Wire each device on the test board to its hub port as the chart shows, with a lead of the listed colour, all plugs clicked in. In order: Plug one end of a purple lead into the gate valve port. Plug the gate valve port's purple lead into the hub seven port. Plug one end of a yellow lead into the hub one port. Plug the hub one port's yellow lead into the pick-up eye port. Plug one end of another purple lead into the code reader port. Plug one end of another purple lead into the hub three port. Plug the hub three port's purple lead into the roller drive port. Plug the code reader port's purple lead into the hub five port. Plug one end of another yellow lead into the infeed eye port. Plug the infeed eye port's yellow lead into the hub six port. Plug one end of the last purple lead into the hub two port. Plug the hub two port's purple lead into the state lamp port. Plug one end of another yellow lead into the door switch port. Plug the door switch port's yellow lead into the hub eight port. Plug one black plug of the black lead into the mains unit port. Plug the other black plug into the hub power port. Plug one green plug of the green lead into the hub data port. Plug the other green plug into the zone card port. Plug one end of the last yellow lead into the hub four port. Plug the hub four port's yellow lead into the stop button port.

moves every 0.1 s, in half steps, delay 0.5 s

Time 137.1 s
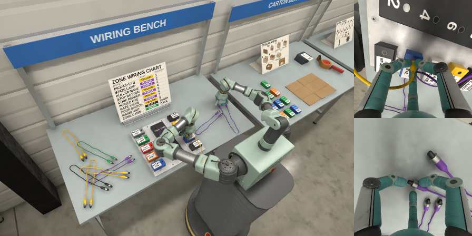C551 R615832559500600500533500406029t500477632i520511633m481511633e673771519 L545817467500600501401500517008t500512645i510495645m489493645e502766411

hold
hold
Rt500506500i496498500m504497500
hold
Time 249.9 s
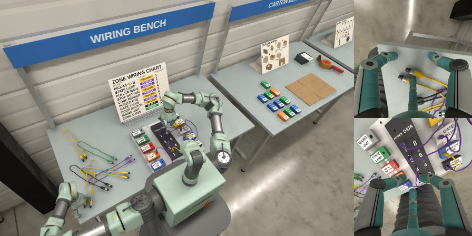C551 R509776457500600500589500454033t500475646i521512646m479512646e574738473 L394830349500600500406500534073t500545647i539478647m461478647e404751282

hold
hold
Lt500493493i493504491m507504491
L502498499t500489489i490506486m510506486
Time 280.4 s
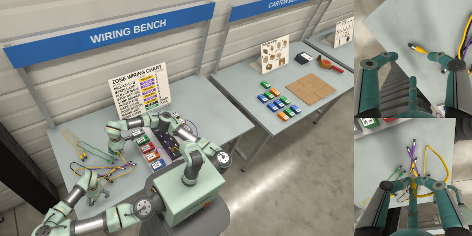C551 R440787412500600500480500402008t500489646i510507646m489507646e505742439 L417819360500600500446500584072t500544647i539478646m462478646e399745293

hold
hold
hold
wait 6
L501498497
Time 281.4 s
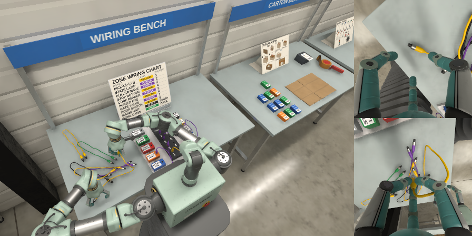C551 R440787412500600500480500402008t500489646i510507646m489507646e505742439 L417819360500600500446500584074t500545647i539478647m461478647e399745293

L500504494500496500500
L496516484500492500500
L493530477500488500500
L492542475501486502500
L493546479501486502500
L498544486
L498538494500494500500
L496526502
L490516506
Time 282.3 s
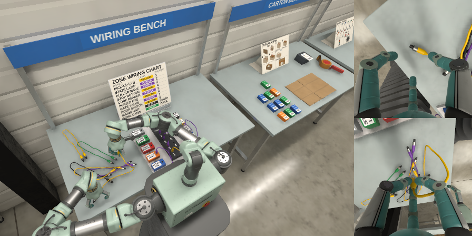C551 R441787412500600500480500402008t500489646i510507646m489507646e505742439 L416822358500600500442500582074t500545647i539478647m461478647e400747291

L484506513
L480502515
L480498515
L486498512
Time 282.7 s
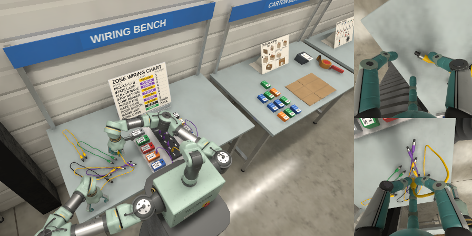C551 R440787412500600500480500402008t500489646i510507646m489507646e505742439 L415829355500600500438500578074t500545647i539478647m461478647e400749290

hold
L497496503
hold
hold
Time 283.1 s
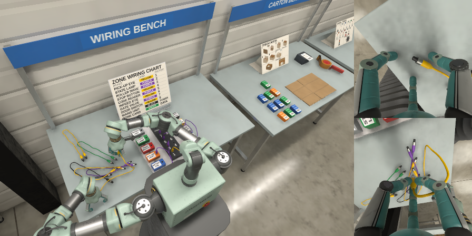C551 R441787412500600500480500402008t500489646i510507646m489507646e505742439 L412831357500600500438500578074t500545647i539478647m461478647e399749292

L502498499
Lt500494494i494503493m506504492
Lt500490490i489506487m511506486
Lt500488487i489506487m510506487
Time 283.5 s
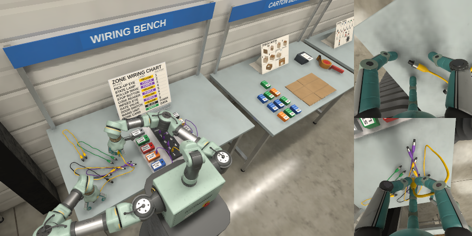C551 R440787412500600500480500402008t500489646i510507646m489507646e505742439 L410831359500600500438500578074t500545647i539478647m461478647e399748293

Lt500489491i490505492m509505493
Li491505497m509505498
Lt500496499i496503499m503502499
Lt500497500i496503500m504502500
Lt500495500m502501500
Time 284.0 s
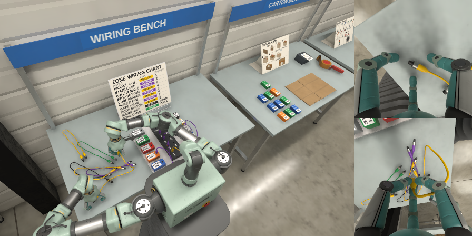C551 R440787412500600500480500402008t500489646i510507646m489507646e505742439 L410831359500600500438500578060t500539642i533481641m468482640e399748293

Lt500504501i496502498m505503498
Lt500498500i499500500m501501500
Lt500497498i496502498m503502498
L502498499t500491496i493504496m507504496
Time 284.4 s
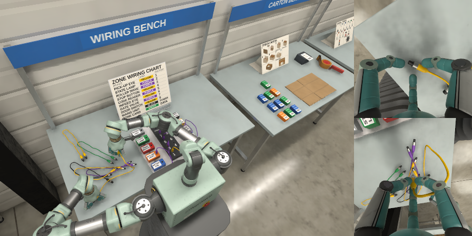C551 R440787412500600500480500402008t500489646i510507646m489507646e505742439 L410831359500600500438500578037t500528633i522487633m478487633e399748293

Lt500498500i501500501m499499501
L502500499i503498502m497498502
hold
L504500500
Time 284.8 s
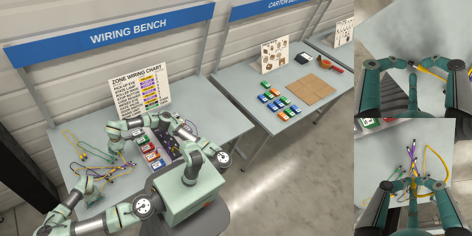C551 R440787412500600500480500402008t500489646i510507646m489507646e505742439 L410831359500600500438500578032t500528634i519489632m481489632e399748293

hold
L504500498
hold
L502500499
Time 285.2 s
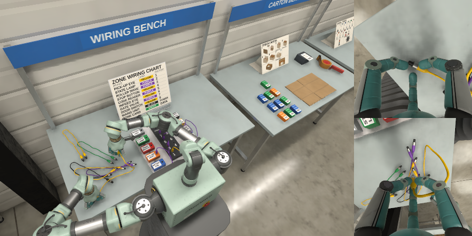C551 R440787412500600500480500402008t500489646i510507646m489507646e505742439 L410831359500600500438500578026t500522632i518490632m482490632e399748293

L502502499
L502508499
L502512499
L500512500
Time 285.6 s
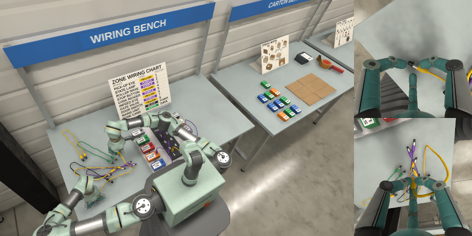C551 R440787412500600500480500402008t500489646i510507646m489507646e505742439 L410831359500600500438500578030t500523633i520488633m480488633e399749293

L500510500
hold
hold
hold
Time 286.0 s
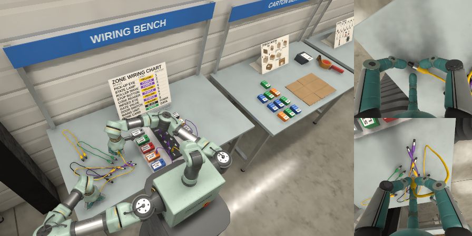C551 R441787412500600500480500402008t500489646i510507646m489507646e505742439 L410832359500600500438500578030t500523633i520488633m480488633e399749294

Lt500494500i496503500m504503500
hold
Li495503500m504503500
Lt500500499i498501499m502501499
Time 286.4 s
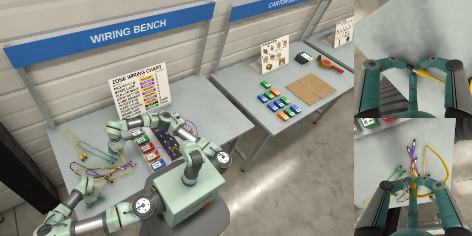C551 R440787412500600500480500402008t500489646i510507646m489507646e505742439 L410834359500600500438500578030t500523633i520488633m480488633e398749294

Lt500497497i494503496m506503496
Lt500495496i492504494m508504494
Li494503496m506503496
Lt500495498i495503497m506504497
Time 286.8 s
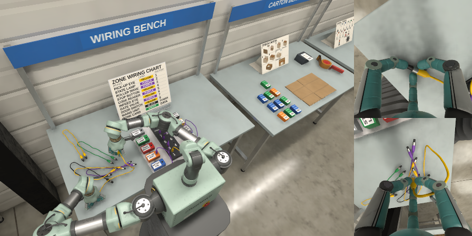C551 R440787412500600500480500402008t500489646i510507646m489507646e505742439 L410834359500600500438500578021t500518633i516491633m484491633e398749294

Lt500494497i495503497m507505496
hold
L504496500
L504494500i496503498m506505496
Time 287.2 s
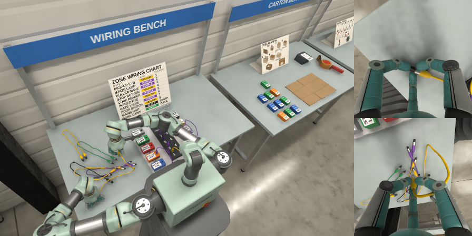C551 R440787412500600500480500402008t500489646i510507646m489507646e505742439 L410834359500600500438500578014t500516631i512493630m487492630e398749294

L504484500t500496497m505505496
L502468499i496502498
L502454499t500494496i494503496m507507494
L502448499t500493496i493504496m508507494
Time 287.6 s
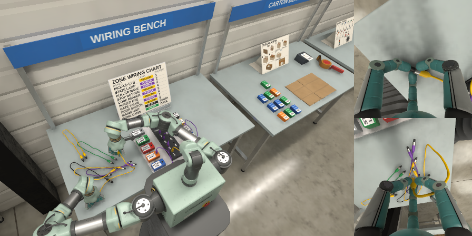C551 R440787412500600500480500402008t500489646i510507646m489507646e505742439 L410834359500600500438500578014t500516631i512493630m487492631e398749294

L504456498
L504470498m509508493
L504482498
Lt500492495
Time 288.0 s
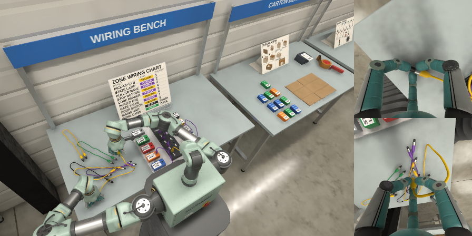C551 R440787412500600500480500402008t500489646i510507646m489507646e505742439 L410832359500600500438500578014t500516631i512493630m487492631e398749294

hold
Li493504496m510508492
Lm510509492
Lt500491494i493504495
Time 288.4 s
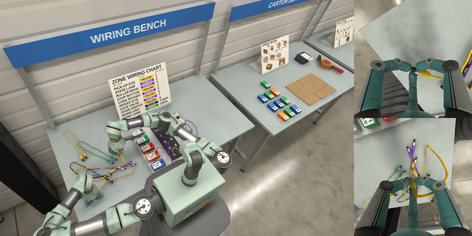C551 R441787412500600500480500402008t500489646i510507646m489507646e505742439 L410826359500600500438500578013t500516631i511494630m487492631e399748292

Lm510509491
R506498500 L503494503
R515498500 L507488506502502499500
R538500504 L516474517506508493500e499488509
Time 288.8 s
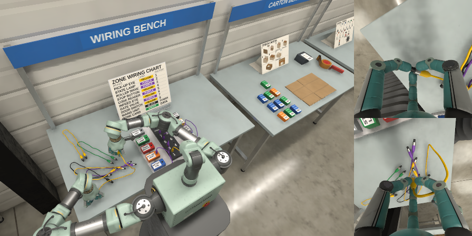C551 R440787412500600500480500402008t500489646i510507646m489507646e505742439 L410826359500600500438500578013t500516631i511494630m487492631e399748292

R575502508 L533446538511516485500
R614504513 L551420559517526478500i494504497m510510491
R646506517499500498500 L565398579523532471500
R666508520 L575394592528538469500
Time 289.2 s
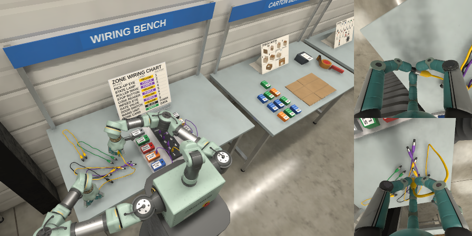C551 R441787412500600500480500402008t500489646i510507646m489507646e505742439 L410825359500600500438500578013t500516631i511494629m487492631e399748292

R675508520 L584406604532540467500
R679508519 L592426613534540467500e482476572
R678510517 L598448622536538468500e482480588
R669514516 L603462628539536469500
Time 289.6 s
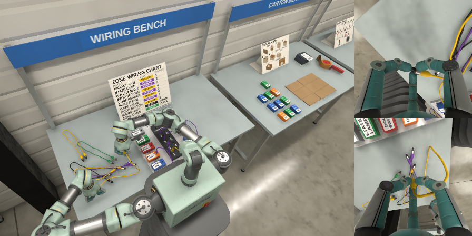C551 R454788414499600500480500402008t500489646i510507646m489507646e514745449 L416816366510599507447500585013t500516631i511494630m487493631e398744295

R650526516 L606470631540536471500
R620542513 L606474629541534472500
R586560508 L597478618539530475500
R556574505 L579482597533524480500
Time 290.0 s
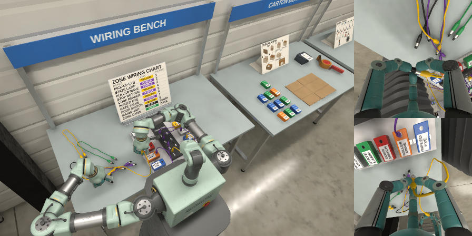C551 R477790417499600500480500402008t500489646i510507646m489507646e527748459 L427804381526595517463494593013t500516631i511494630m487493631e397742301

R533576501 L555488564524516486500
R519568499 L532492536
R510550498
R506530498
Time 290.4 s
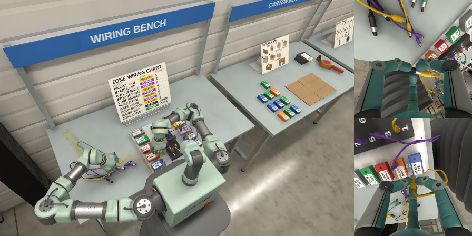C551 R500795420500600500480500402008t500489646i510507646m489507646e547755468 L445799404547583530481477595013t500516631i510494630m487493631e394741321

R504514498 L504496500502500499500i495503497m510511490
hold
hold
hold
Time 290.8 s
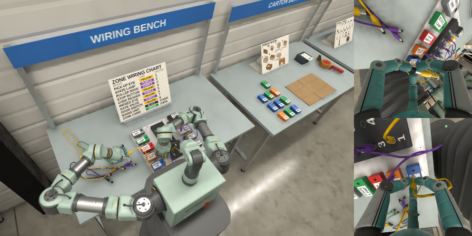C551 R504806420500600500480500402008t500489646i510507646m489507646e551763469 L452798412554577534486468594013t500516631i510494630m487493631e394743327

R502498499
hold
hold
hold
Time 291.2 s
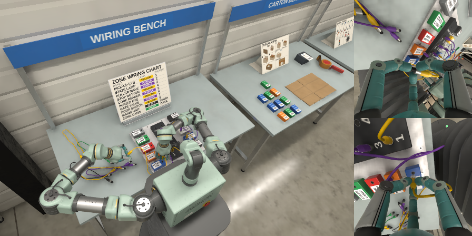C551 R504809420500600500480500402008t500489646i510507646m489507646e552764468 L452797413554577535486468594013t500516631i510494630m487493631e394743327

R502500499 Lt500490493i496503498
R502502499
R502506499
R504512498499500503500
R504516498
R504520498497500503500
R502522499
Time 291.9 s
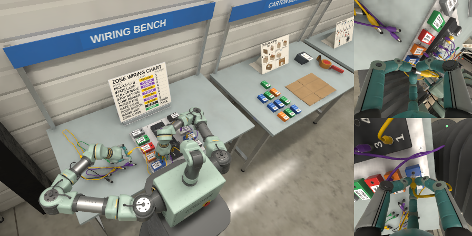C551 R504809420500600500480500402008t500489646i510507646m489507646e552765468 L452797413554577535486468594013t500516631i511494630m487493631e394744327

R502522499
R502522499
R504522498
R502522499
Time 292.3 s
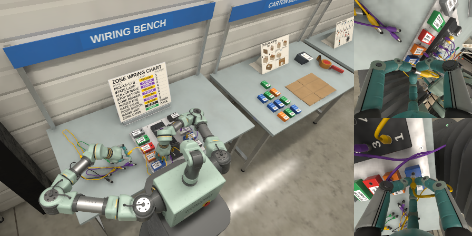C551 R504811420500600500480499402008t500489646i510507646m489507646e553766468 L452797413554577535486468594013t500516631i511494630m487493631e394744327

R502522499
R502524499
R504524498 L503498501
R504524500 Li497503498m511511489
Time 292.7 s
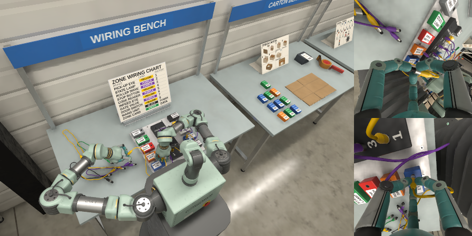C551 R504815420499600499480498402008t500489646i510507645m489507646e554769468 L452797413554577535486468594013t500516631i511494630m487493631e394744327

hold
hold
hold
R502514499
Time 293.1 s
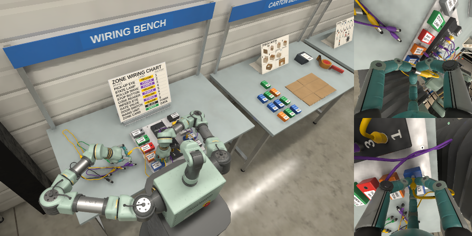C551 R504817420499600499480499402008t500489646i510506645m489507646e555771468 L452797412554577535486468594013t500516631i511494630m487493631e394744327

R502512499
R502506499e504514498
R504500498
R504494498
R502492499
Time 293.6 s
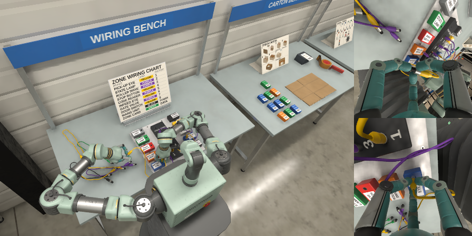C551 R504817420498600499480499402008t500489646i510506645m489507645e555771468 L452797413554577535486468594013t500516631i511494631m487493631e394744328

R502492499
hold
hold
Ri481488487m520488487 Li497502499m511512488
Rt500510494i487492491m514491491
